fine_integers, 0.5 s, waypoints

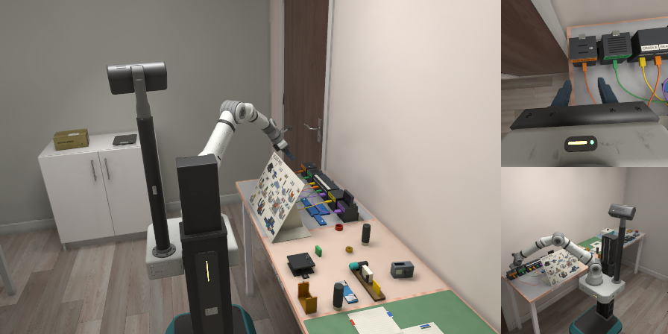R 533 -556 141, 1 -55 -83, -100 -1 0, 50. Base. Camera -1306 59 900, 90 -19 -39, -22 -98 -3
53322,-55603,14124,18970,-18799,5763,5035,0,0,0

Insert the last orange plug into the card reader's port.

53372,-54256,16355,18977,-18810,5705,5956,1,0,0
